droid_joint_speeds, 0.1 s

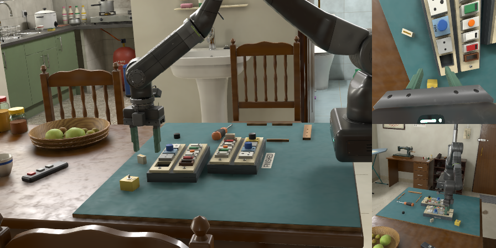R joints -11 65 60 0 55 110, 699 59 100, 0 0 -100, -99 15 0, 56. Torso joints 526. Base. Camera 270 1503 573, 20 -94 -26, -98 -19 -7

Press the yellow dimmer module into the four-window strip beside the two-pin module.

[-0.29, 0.18, -0.44, 0.05, 0.21, 0.53, 0.49, 0.000, 0.000, 0.000, 0.00]
